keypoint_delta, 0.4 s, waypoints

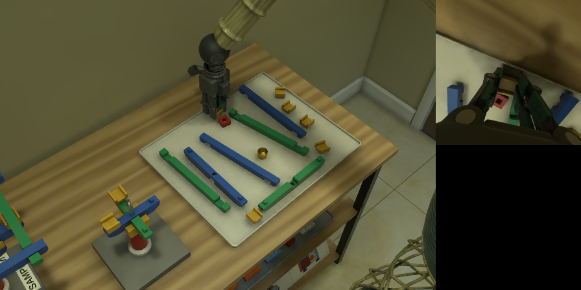R -14 1110 1053, -1 100 0, 68 1 74, 31. Base. Camera 1147, 0 78 63, 100 0 0

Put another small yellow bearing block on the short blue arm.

R498471495506501507494501493 B500500500
